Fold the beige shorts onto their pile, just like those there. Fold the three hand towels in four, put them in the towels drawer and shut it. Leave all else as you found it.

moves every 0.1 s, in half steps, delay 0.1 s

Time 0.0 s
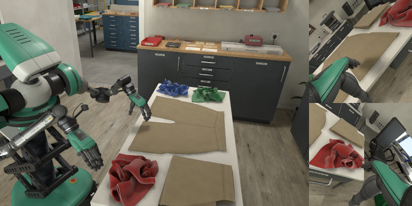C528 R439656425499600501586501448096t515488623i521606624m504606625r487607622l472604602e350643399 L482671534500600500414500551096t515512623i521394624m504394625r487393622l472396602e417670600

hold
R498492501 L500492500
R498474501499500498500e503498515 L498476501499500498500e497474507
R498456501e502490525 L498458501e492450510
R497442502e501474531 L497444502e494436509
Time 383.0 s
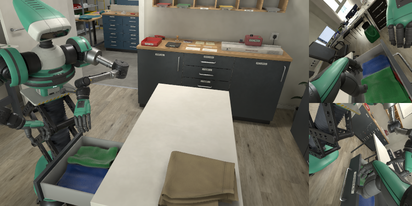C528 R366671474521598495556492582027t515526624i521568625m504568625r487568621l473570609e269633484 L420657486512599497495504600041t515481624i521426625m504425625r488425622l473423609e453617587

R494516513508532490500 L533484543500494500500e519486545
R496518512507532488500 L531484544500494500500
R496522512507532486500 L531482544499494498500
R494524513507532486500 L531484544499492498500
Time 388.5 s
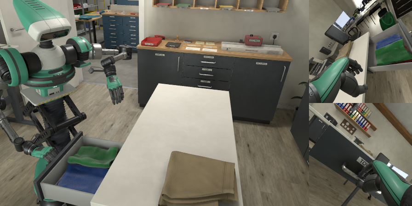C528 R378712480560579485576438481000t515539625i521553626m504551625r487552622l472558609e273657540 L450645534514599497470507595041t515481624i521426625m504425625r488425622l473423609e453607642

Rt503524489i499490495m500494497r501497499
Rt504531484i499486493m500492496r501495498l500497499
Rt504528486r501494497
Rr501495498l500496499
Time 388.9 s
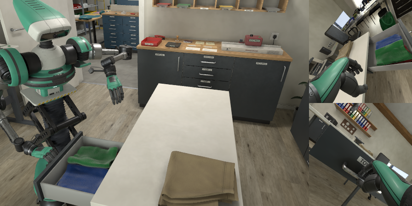C528 R378712480560579485576438481000t515543623i523550624m504546623r487550622l472558609e274657540 L450645534514599497470507595041t515481624i521426625m504425625r488425622l473423609e453607642

hold
Rl501496499
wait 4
R498494501i496487494
hold
Rm501495497
hold
hold
R501494502
R504494500
R511494498r501496498
R519494497m501496498l501497499
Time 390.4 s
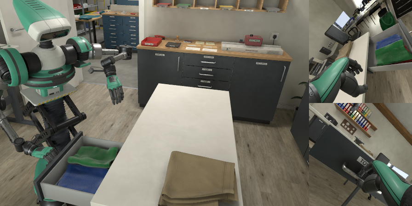C528 R379712479560579485576438481000t516541624i523549624m504545623r488548621l473557609e274658539 L449645534514599497470507595041t515481624i521426625m504425625r488425622l473423609e453607642

R532494494
R541492490t504530485i497490495r500499500l500499500
R547492489
R551492486
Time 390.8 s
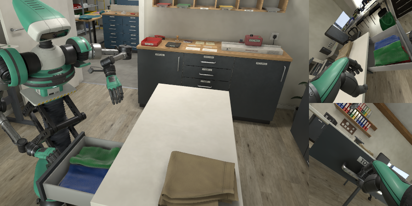C528 R385712478560579485576438481000t515541624i523548623m504544623r488546620l473556609e276660536 L449645534514599497470507595041t515481624i521426625m504425625r488425622l473423609e453607642

R551492486
R552492488r500499499
R553492487
R552492485e518508446
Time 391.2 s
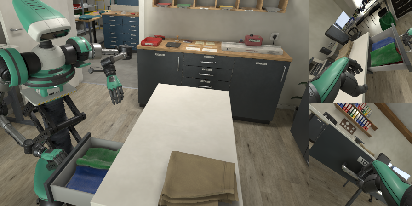C528 R394712476560579485576438481000t515541624i523548623m504544623r488545620l473556609e281663529 L449645534514599497470507595041t515481624i521426625m504425625r488425622l473423609e453607642

R552492485e518506443
R551492486e522506450
R551492486e526506452
R552490485e527506454
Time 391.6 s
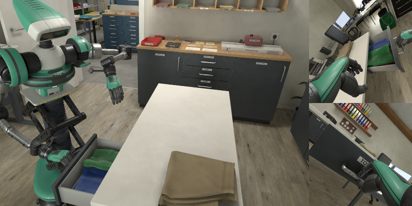C528 R404713473560579485576438481000t515541624i523548623m504544623r488545620l473556609e286665520 L449645534514599497470507595041t515481624i521426625m504425625r488425622l473423609e453606642

R552492485
R552492485
R550490485
R551492484
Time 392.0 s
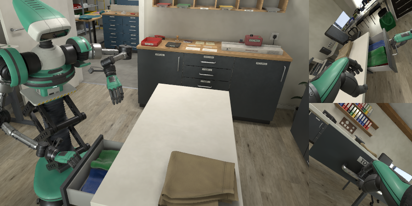C528 R413713471560579485576438481000t515541624i523548623m504544623r488545620l473556609e292667514 L449645534514599497470507595041t515481624i521426625m504425625r488425622l473423609e453607642

R551492484
R551490484
R551490484
R553490483
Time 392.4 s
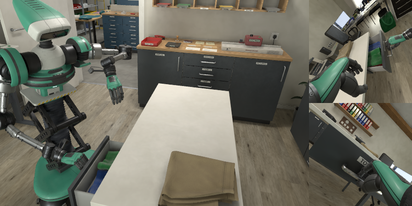C528 R422713469560579485576438481000t515541624i523548623m504544623r488545620l473556609e301668511 L449645534514599497470507595041t515481624i521426625m504425625r488425622l473423609e453607642

R553490483
R553490483
R553490483
R553490483
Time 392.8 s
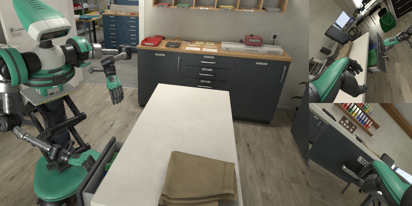C528 R432713467560579486577438481000t515541624i523548623m504544623r488545620l473555609e310669509 L449645534514599497470507595041t515481624i521426625m504425625r488425622l473423609e453607642

R553490483
R551490484
R549490483
R544490484
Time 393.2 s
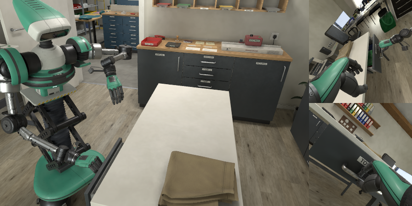C528 R441713464560579486577438481000t515541624i523548623m504544623r488545620l473555609e319668506 L449645534514599497470507595041t515481624i521426625m504425625r488425622l473423609e453607642

R538490485
R532490487
R524490489
R518490491
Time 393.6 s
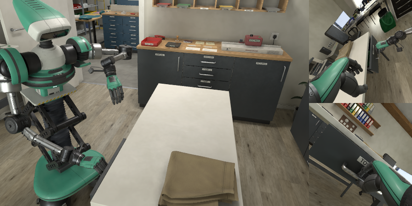C528 R446713463560579485577438481000t515541624i523548623m504544623r488545620l473555609e324668505 L449645534514599497470507595041t515481624i521426625m504425625r488425622l473423609e453607642

R513490491
hold
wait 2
R512490492
R516490492
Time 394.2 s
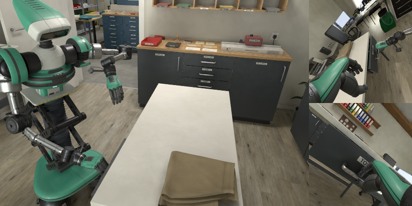C528 R446713463560579485576438481000t515541624i523548623m504544623r488545620l473555609e325667505 L449645534514599497470507595041t515481624i521426625m504425625r488425622l473423609e453607642

R520490490
R524490489
R526490488
R526490488
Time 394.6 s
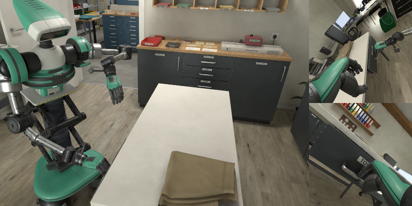C528 R449713462560579485576438481000t516541624i523548623m504544623r488545620l473555609e328667504 L449645534514599497470507595041t515481624i521426625m504425625r488425622l473423609e453607642

R524492489
R524492489
R521492491
R519492493
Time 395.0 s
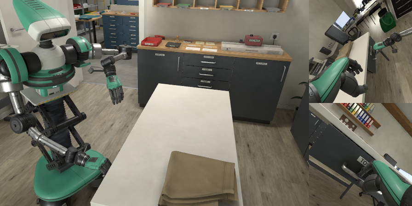C528 R452713462560579485576438481000t515542623i523548623m504544623r488545620l473555609e331666504 L449645534514599497470507595041t515481624i521426625m504425625r488425622l473423609e453607642

hold
hold
hold
R512492492
hold
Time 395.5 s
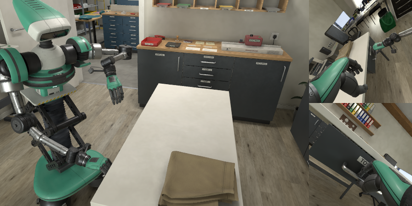C528 R453713462560579485576438481000t515542623i523548623m504544623r488545620l473555609e332666504 L449645534514599497470507595041t515481624i521426625m504425625r488425622l473423609e453607642

R515490493
R516490492
R516490492
R516490492l500499500
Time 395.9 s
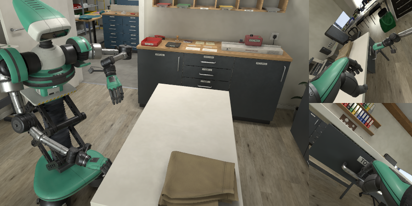C528 R453713461560579485576438481000t516541623i523548623m504544623r488545619l473555609e333666504 L449645534514599497470507595041t515481624i521426625m504425625r488425622l473423609e453607642

hold
R516490492
Rl500499500
hold
Rr500501501
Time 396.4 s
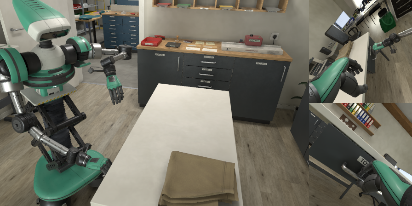C528 R453713461560579485576438481000t516541623i523548623m504544622r488545619l473554609e333666504 L449645534514599497470507595041t515481624i521426625m504425625r488425622l473423609e453607642

Rt502520491i498496497m500504500r499506502l499502500
R515490493t500500498i498511501m500515502r499514502l499510501
R511490495t499485501i499518502m500521503r500517501l500514500
R507494496t499484501i500517502m500514502r500518501l500509500
R502496499t499486501i499511501m500516503r500514501l501507499
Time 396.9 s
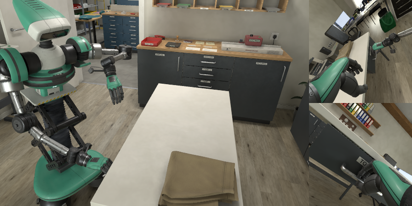C528 R453712461560578485576438481009t515532624i521560624m504552622r488558621l472566610e333666504 L450645534514599497470507595041t515481624i521426625m504425625r488425622l473423609e453607642

R504494500t500494500i499510501m500516503r499513501l500505500
R504496500t500499500i499509501m500518504
R504496500t500502500i500508501m500522504r499511501
R503496501m500522504r500510501
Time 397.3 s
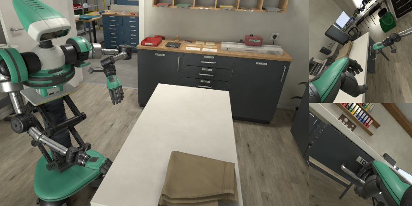C528 R452712461560579485576438480025t515524624i521568625m504560622r488567621l473571609e331666504 L449645534514599497470507595041t515481624i521426625m504425625r488425622l473423609e453607642

R503494501t500501500m499522504
Rm499521504r500506501
R507496500i500500501m499520504r500503501
Ri500497500r500501501
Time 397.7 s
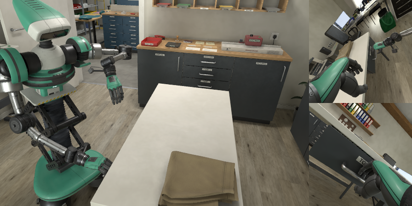C528 R451712462560578485576438480030t515525624i521573626m504567624r488574622l473571609e330666504 L449645534514599497470507595041t515481624i521426625m504425625r488425622l473423609e453607642

Rm499519503
Ri500497499m500519503r500499500
Rr500498500
R508496497m500520504r500496500
R500486500
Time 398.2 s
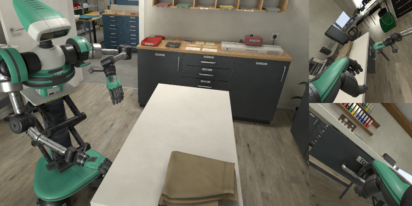C528 R451712462560578485576438480029t515525624i521569625m504568625r488573622l473571609e330666504 L449645534514599497470507595041t515481624i521426625m504425625r488425622l473423609e453607642

R495476503r500497499
R486470504
R480466506m500512501
R475464506m500505500e476512525
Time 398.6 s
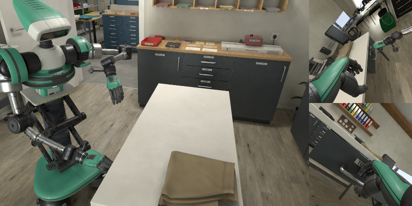C528 R448707463560578485576438481036t515525624i521569625m504583628r488569621l473571609e326668507 L450645534514599497470507595041t515481624i521426625m504425625r488425622l473423609e453607642

R473466506m500491498e470508517
R474470505m500485497e471504507
R479476504m500487498e476502499
R488488503e484500498
